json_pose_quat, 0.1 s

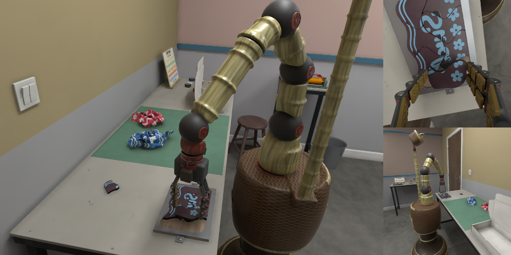R 380 333 67, 0 0 -100, -96 28 0, 81. Base. Camera 346 977 653, 5 -90 -43, -100 -8 5
{"arm": {"position": [0.380, 0.333, 0.067], "rotation": [0.002, -0.600, 0.800, -0.002], "gripper": 0.081}, "base": [0.000, 0.000, 0.000]}

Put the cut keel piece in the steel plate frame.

{"arm": {"position": [0.366, 0.346, 0.054], "rotation": [0.001, -0.660, 0.751, 0.003], "gripper": 0.078}}
